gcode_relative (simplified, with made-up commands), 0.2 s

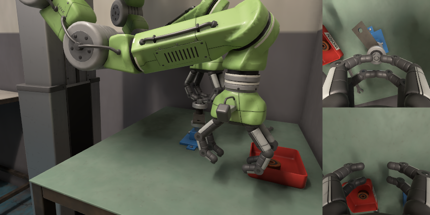R 419 -229 49, 0 0 -100, -94 34 0, 46, tips 18 -31 130, 18 31 131, -18 31 131, -18 -31 130. L 347 5 118, -1 0 -100, -83 55 1, 13, tips 19 14 130, 18 -15 130, -18 -6 126, -18 6 127. Base. Camera 373 -646 260, -22 94 -25, 97 24 3

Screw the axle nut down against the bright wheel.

T1 G91 G1 X0.0 Y0.0 Z0.0 A0.0 B0.0 C0.0 S45.6
T2 G91 G1 X4.2 Y-5.5 Z-0.6 A0.4 B-0.3 C-23.6 S0.0
T2 M100 (thumb) -0.1 4.9 3.6
T2 M100 (index) 0.0 -6.8 4.6
T2 M100 (middle) 0.0 -6.0 4.0
T2 M100 (ring) 0.0 6.8 5.0
